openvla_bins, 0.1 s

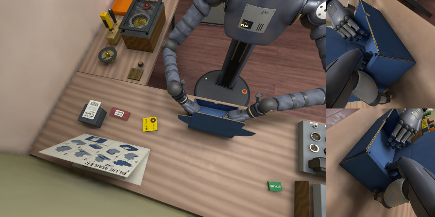R 165 46 943, 3 68 73, 95 21 -23, 24, tips 16 33 123, 21 72 125, 4 71 125, -12 68 122, -28 69 109. L 375 91 914, -5 72 70, 96 23 -17, 62, tips 15 -10 124, 19 -90 124, 4 -84 125, -13 -85 122, -27 -86 109. Base. Camera 929, -11 -39 -91

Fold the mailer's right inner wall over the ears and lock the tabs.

128 128 128 128 126 131 18 127 129 127 128 127 128 128 128 128 128 128 128 128 128 128 128 128 128 128 128 128 126 128 128 128 129 129 128 128 128 128 128 128 128 128 128 128 128 128 128
